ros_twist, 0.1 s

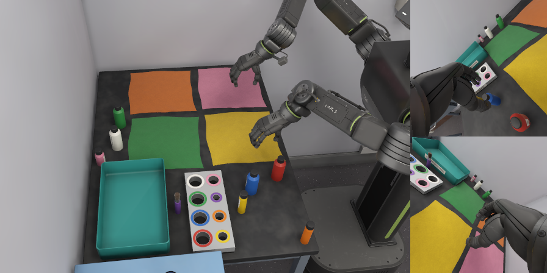R 529 -129 226, 0 0 -100, 100 0 0, 50, tips 13 8 105, 18 70 106, 3 71 105, -10 72 102, -23 73 92. L 508 102 198, 0 0 -100, -100 0 0, 50, tips 12 -8 105, 18 -70 106, 3 -70 105, -10 -72 102, -23 -73 92. Base. Camera 806 916 1107, -10 -68 -73, -99 11 3

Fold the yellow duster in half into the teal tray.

right_twist: {linear: {x: -0.001, y: -0.054, z: -0.079}, angular: {x: 0.00, y: 0.00, z: 0.00}}
right_gripper: {position: 0.050}
right_thumb: {thumb_x: 0.000, thumb_y: 0.000, thumb_z: 0.000}
right_index: {index_x: 0.000, index_y: 0.000, index_z: 0.000}
right_middle: {middle_x: 0.000, middle_y: 0.000, middle_z: 0.000}
right_ring: {ring_x: 0.000, ring_y: 0.000, ring_z: 0.000}
right_little: {little_x: 0.000, little_y: 0.000, little_z: 0.000}
left_twist: {linear: {x: 0.018, y: -0.125, z: -0.064}, angular: {x: 0.00, y: 0.00, z: 0.00}}
left_gripper: {position: 0.050}
left_thumb: {thumb_x: 0.000, thumb_y: 0.000, thumb_z: 0.000}
left_index: {index_x: 0.000, index_y: 0.000, index_z: 0.000}
left_middle: {middle_x: 0.000, middle_y: 0.000, middle_z: 0.000}
left_ring: {ring_x: 0.000, ring_y: 0.000, ring_z: 0.000}
left_little: {little_x: 0.000, little_y: 0.000, little_z: 0.000}
cmd_vel: {linear: {x: 0.000, y: 0.000}, angular: {z: 0.00}}
